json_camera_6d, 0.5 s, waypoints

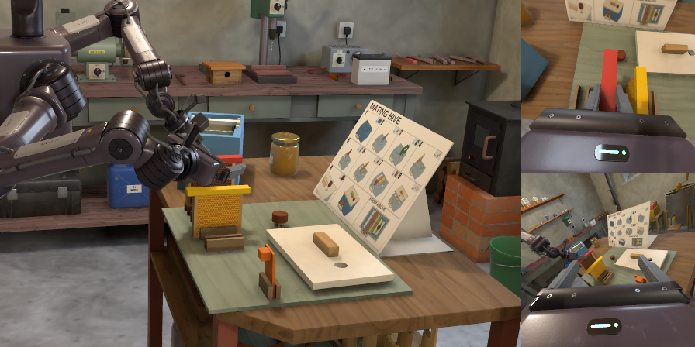R -89 -38 1442, 41 -12 91, 81 51 -30, 110. L -136 -41 1989, 60 68 43, 29 32 -90, 27. Base. Camera 792, 5 -95 -31
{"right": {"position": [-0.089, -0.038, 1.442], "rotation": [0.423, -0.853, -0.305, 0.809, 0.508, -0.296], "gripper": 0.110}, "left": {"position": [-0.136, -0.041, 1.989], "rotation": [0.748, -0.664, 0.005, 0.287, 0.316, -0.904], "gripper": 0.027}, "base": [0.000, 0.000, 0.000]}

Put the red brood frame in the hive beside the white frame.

{"right": {"position": [-0.089, -0.038, 1.441], "rotation": [0.422, -0.854, -0.305, 0.809, 0.506, -0.297], "gripper": 0.110}, "left": {"position": [-0.131, -0.151, 1.981], "rotation": [0.746, -0.666, 0.000, 0.281, 0.316, -0.906], "gripper": 0.000}, "base": [0.000, -0.001, 0.000]}
